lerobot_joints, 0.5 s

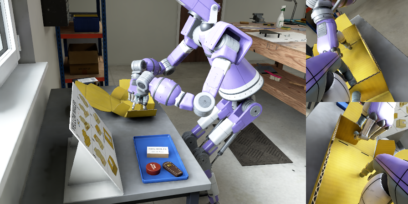R joints 58 29 -38 107 54 -72 -27, 475 -48 12, 6 -1 -100, 36 93 1, 73, tips 15 -14 122, 15 105 123, 7 43 74, -10 40 66. L joints 61 33 -32 104 73 -84 -45, 454 95 40, -2 0 -100, -7 100 0, 0, tips 18 -37 105, 19 -51 107, 7 -45 62, -10 -43 56. Torso joints 360. Base. Camera 703 1444 655, -20 -90 -39, -98 21 2
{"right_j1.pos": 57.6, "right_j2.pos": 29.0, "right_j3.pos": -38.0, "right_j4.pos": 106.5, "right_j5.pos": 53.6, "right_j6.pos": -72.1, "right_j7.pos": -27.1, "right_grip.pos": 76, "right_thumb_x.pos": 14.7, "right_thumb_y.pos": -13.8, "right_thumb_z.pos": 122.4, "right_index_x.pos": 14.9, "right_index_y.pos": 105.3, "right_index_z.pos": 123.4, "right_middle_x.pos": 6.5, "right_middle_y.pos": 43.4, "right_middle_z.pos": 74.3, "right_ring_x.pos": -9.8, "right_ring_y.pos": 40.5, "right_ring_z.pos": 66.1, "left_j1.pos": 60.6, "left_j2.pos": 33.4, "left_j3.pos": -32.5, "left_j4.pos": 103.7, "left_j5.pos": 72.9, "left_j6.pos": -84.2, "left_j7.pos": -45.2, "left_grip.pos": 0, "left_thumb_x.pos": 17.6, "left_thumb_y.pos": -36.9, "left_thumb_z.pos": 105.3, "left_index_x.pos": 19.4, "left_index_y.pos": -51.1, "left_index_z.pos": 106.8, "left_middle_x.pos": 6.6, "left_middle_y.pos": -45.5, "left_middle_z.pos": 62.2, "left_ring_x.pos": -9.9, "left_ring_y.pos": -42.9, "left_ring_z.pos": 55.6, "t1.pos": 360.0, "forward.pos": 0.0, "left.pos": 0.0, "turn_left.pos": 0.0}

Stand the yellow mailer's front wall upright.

{"right_j1.pos": 56.9, "right_j2.pos": 29.0, "right_j3.pos": -38.4, "right_j4.pos": 104.7, "right_j5.pos": 53.7, "right_j6.pos": -71.1, "right_j7.pos": -28.5, "right_grip.pos": 61, "right_thumb_x.pos": 17.7, "right_thumb_y.pos": 2.5, "right_thumb_z.pos": 126.6, "right_index_x.pos": 16.2, "right_index_y.pos": 91.5, "right_index_z.pos": 127.2, "right_middle_x.pos": 6.6, "right_middle_y.pos": 43.7, "right_middle_z.pos": 73.6, "right_ring_x.pos": -9.8, "right_ring_y.pos": 40.2, "right_ring_z.pos": 65.6, "left_j1.pos": 61.4, "left_j2.pos": 32.1, "left_j3.pos": -33.1, "left_j4.pos": 99.8, "left_j5.pos": 72.8, "left_j6.pos": -83.8, "left_j7.pos": -46.8, "left_grip.pos": 0, "left_thumb_x.pos": 19.6, "left_thumb_y.pos": -49.2, "left_thumb_z.pos": 99.4, "left_index_x.pos": 21.6, "left_index_y.pos": -40.8, "left_index_z.pos": 100.2, "left_middle_x.pos": 6.6, "left_middle_y.pos": -45.5, "left_middle_z.pos": 62.2, "left_ring_x.pos": -9.9, "left_ring_y.pos": -43.0, "left_ring_z.pos": 55.5, "t1.pos": 359.5, "forward.pos": 0.1, "left.pos": 0.0, "turn_left.pos": 0.0}
